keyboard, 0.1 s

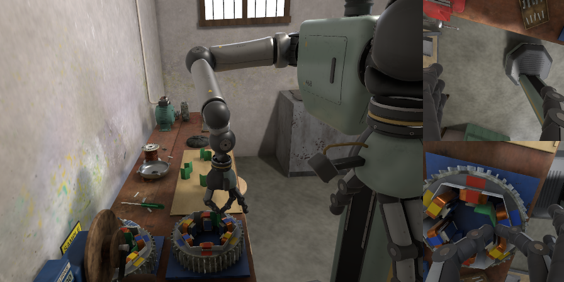R 5 530 727, -6 100 -1, 96 6 28, 0, tips 0 -9 143, 23 78 145, 0 8 145, -23 78 145. L 187 249 267, 0 100 0, -16 0 99, 126, tips 0 76 145, 23 -74 147, 0 -74 147, -23 -74 147. Base. Camera 649, -2 38 93, 100 4 0

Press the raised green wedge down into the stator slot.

R> e11 z4 thumb 0 -1 0 index 0 5 -3 middle 0 1 0 ring 0 1 -1
